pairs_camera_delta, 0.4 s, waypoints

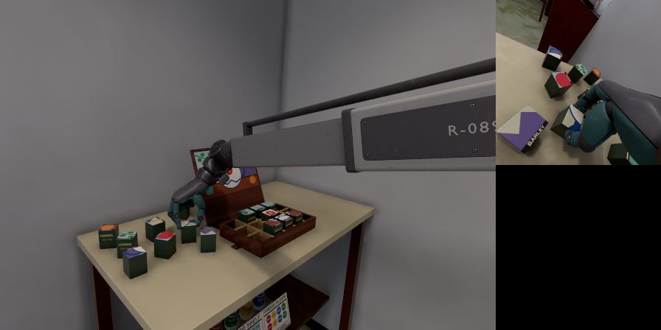R -180 170 794, -4 98 21, -96 2 -28, 37, tips 15 17 122, 24 68 123, 6 69 123, -8 29 69, -16 30 60. Base. Camera 390, 4 -97 -22

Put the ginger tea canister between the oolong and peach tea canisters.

position x=+4 y=-41 z=-9 rotation rx=-0.1 ry=+2.2 rz=+0.4 grip=-15 thumb thumb_x=+1 thumb_y=+13 thumb_z=-2 index index_x=-1 index_y=-7 index_z=-2 middle middle_x=+0 middle_y=-6 middle_z=-1 ring ring_x=+0 ring_y=-1 ring_z=-5 little little_x=+0 little_y=+1 little_z=-3 | base forward=+0 left=+0 turn_left=+0.0
